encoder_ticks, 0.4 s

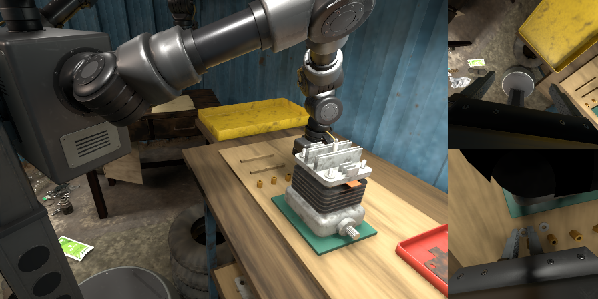R joints -50 131 13 102 -42 17 -106, 466 -509 869, 0 0 -100, -85 52 0, 18. L joints 127 0 -114 76 -77 42 163, 551 48 1102, 0 0 -100, 0 -100 0, 110. Torso joints 683. Camera -173 -690 1297, 70 53 -48, 61 -79 0
1481,3542,2193,3208,1569,2237,844,18,3495,2048,752,2912,1170,2522,3899,110,683

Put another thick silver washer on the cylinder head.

1614,3560,2177,3226,1494,2322,834,0,3495,2047,752,2911,1170,2522,3899,110,682
